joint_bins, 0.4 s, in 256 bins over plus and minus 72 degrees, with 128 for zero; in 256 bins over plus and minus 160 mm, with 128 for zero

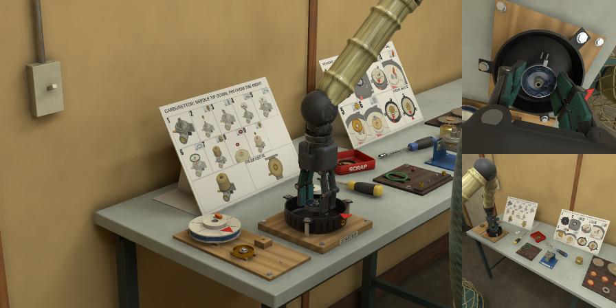R joints 132 26 28 122 -68 -41 -22, 617 -157 74, 0 0 -100, -100 8 0, 54. Torso joints 655. Camera -315 1297 809, 60 -73 -34, -77 -63 -1

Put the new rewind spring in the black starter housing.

127 127 128 128 128 129 129 101 128
